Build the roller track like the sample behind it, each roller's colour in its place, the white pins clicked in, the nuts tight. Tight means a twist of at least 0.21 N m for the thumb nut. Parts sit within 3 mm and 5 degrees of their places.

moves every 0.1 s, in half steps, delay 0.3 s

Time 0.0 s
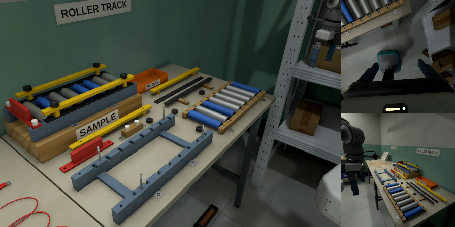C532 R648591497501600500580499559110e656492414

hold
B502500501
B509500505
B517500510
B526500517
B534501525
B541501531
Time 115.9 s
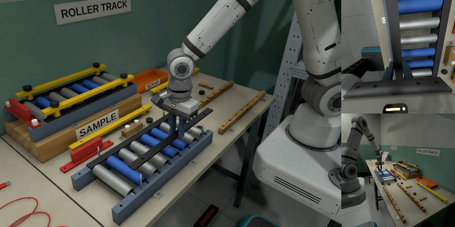C532 R508624419499600501421499561023e573500425

hold
R500500500
hold
hold
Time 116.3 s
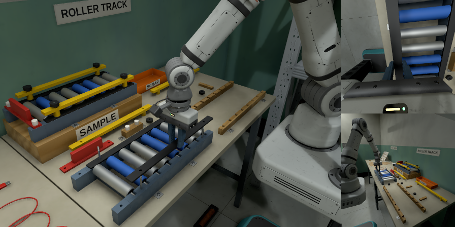C532 R507628413499600500421499561023e571501422

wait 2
R499504498
R499508498
R499512498
R500514500
R500522500
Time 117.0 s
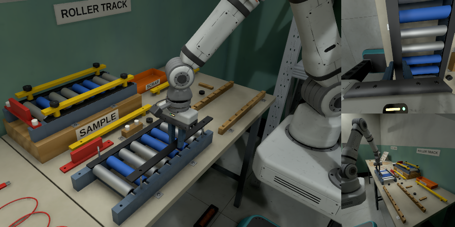C532 R507628413499600500421499561023e570502422

R500530500
R500534500
R500536500
R502534499
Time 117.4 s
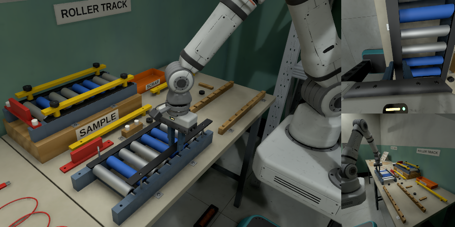C532 R507631413499600500421499561023e568503421

R502534499
R500528500
R501522502
R500512500
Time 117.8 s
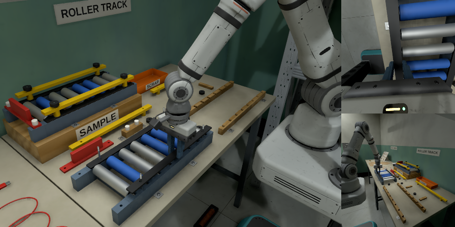C532 R507638413499600500421500561023e563506421

R500504500
hold
hold
R500500500500500500510
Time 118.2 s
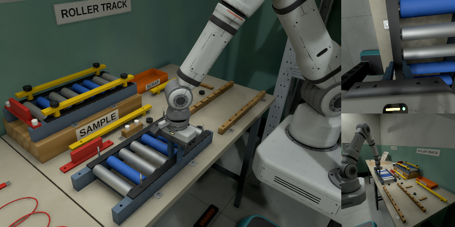C532 R507643413499600500421500561023e560508420

R500500500500500500508
hold
hold
hold
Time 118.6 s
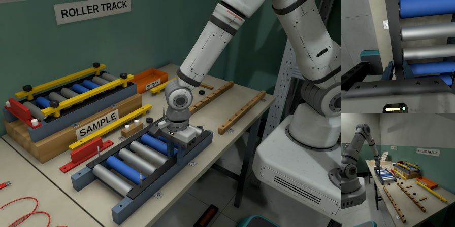C532 R507643413499600500421499561031e560509420

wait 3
R488476502500500500497
R469454506
R431452515
R398470522
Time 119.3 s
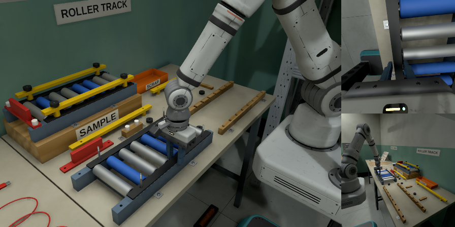C532 R507643413499600500421500561031e560509420

R376486524500502500500
R374490524
R376488524
R375488525
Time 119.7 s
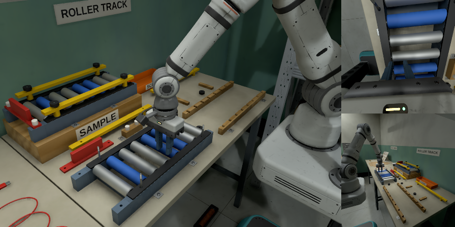C532 R495635416499600500421500561028e558509422

R372488524
R374488524
R378488523501502502500
R384490522
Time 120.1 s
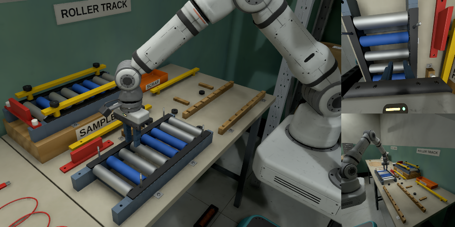C532 R470633422500600500422500562028e545521425

R399490519
R416492517
R440492512
R463494507
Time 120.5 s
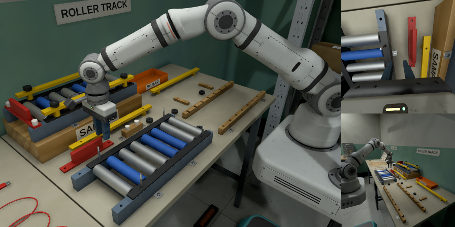C532 R445630427500600500422500563028e532539427

R483496502
hold
hold
R499498498
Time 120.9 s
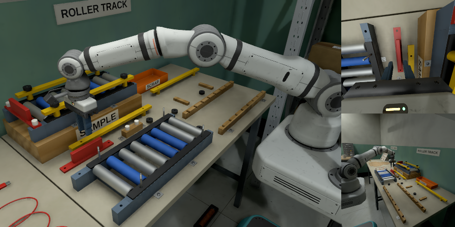C532 R432629430500600501422499563028e524557429

hold
hold
hold
R500530500
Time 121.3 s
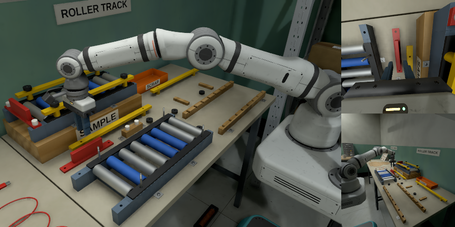C532 R432629430499600501422499563028e524558429

R500562500
R502586499
R501582497
R501564497500500500500
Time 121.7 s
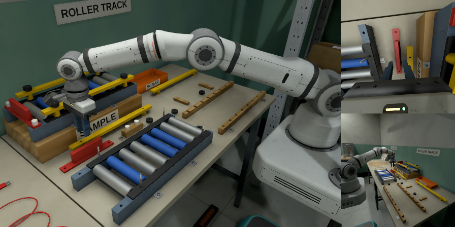C532 R432633430499600501422499563028e524558429

R500544500
R500520500
R500506500
hold
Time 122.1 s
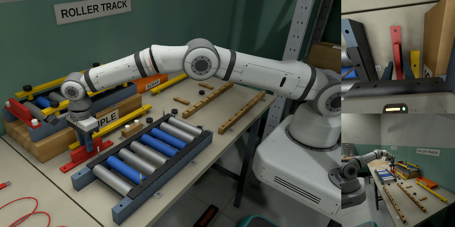C532 R431648430500600501422499563028e522565429

hold
R500498500500500500479
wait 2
R500500500
hold
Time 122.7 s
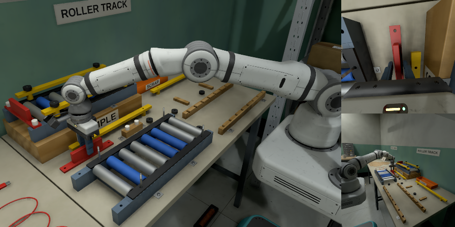C532 R431649430500600501422499563028e521567429

hold
hold
hold
R500468500
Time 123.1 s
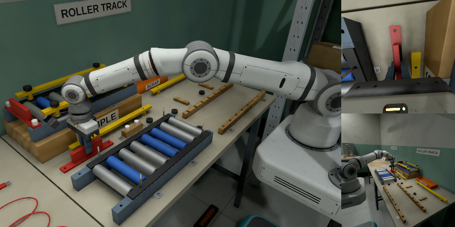C532 R431649430500600501422499563014e521567429

R502432499500502500500
R506392490500510500500
R513380474500522500500
R523388451500544500500
R533410432500564500500
R540440419500576500500
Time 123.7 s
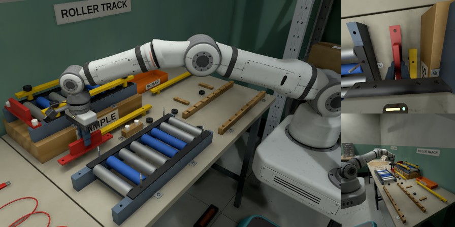C532 R432638429500600501424499565014e523561428

R542464415500580500500
R544484414499582498500
R542492415499582498500
R542498415500582500500
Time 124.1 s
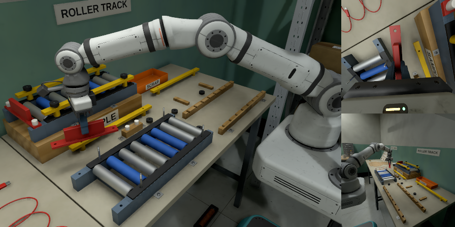C532 R437619417499600501455499589014e529546422

R542504415500582500500
R542518415500580500500
R539538422500574500500
R528558443500554500500
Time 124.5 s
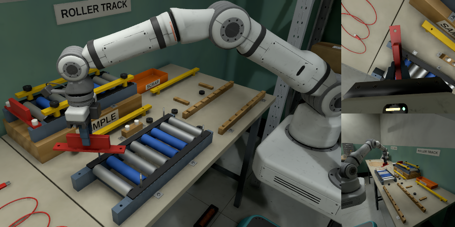C532 R445618399499600501510499599014e535537414

R516566466498534501500
R507556487
R503538496
R502516499500500500500
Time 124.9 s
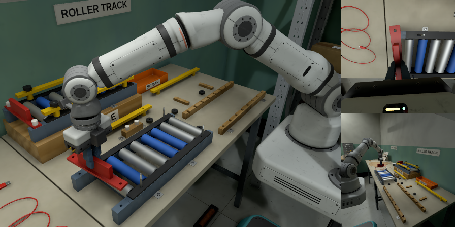C532 R452625384499600501556499583013e537536406

hold
hold
hold
hold
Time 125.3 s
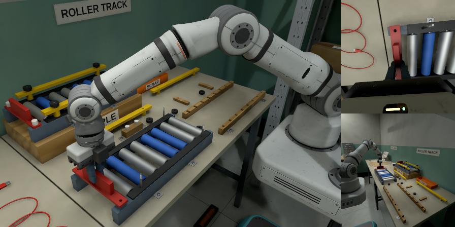C532 R453634382499600501562500579013e536539405

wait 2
R500504500
R500510500
R500514500
R500512500
hold
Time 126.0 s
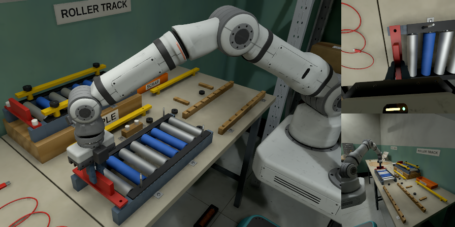C532 R453635382499600501562500579013e536539405

hold
hold
R500500500500500500515
hold
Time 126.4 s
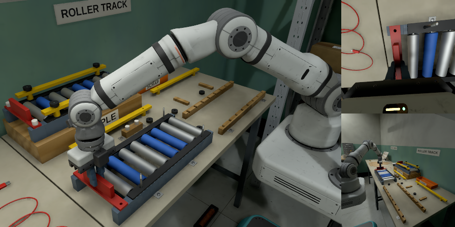C532 R453637382499600501562500579014e535540404

hold
hold
hold
hold
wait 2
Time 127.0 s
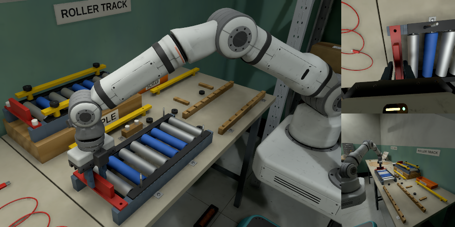C532 R453637382499600501562500579029e535541404

R499464503
R502434512
R508436557
R516468605
R519490635
R521496639
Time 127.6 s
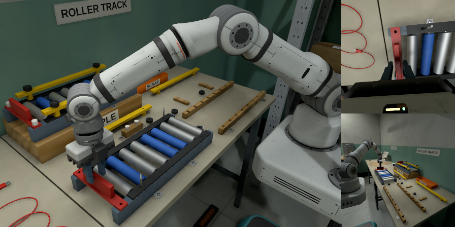C532 R453630383499600501562500579029e536537405

R523498638
R521500639
R520500640
R520500637
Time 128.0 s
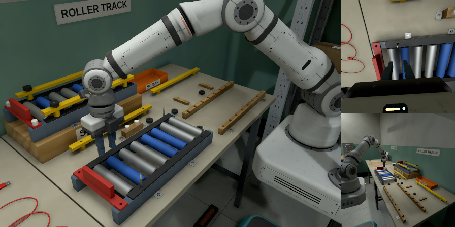C532 R457626406499600500562500579029e541528417

R520498637
R521500639
R520502637
R520508628
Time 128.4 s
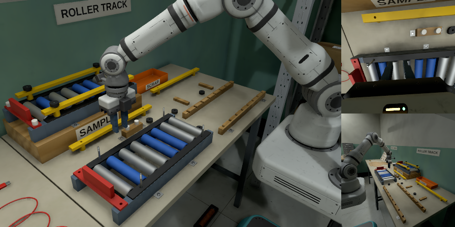C532 R462626434499600500561500579029e544523431

R516526605
R513542577
R508546544
R502536517
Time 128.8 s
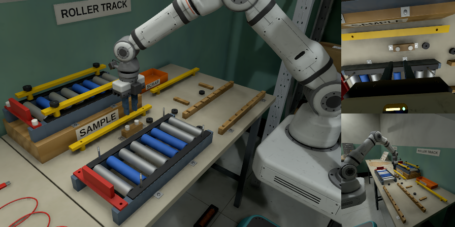C532 R467627461500600500561500579029e546522444

R499518503
R500506500
R500500500
hold
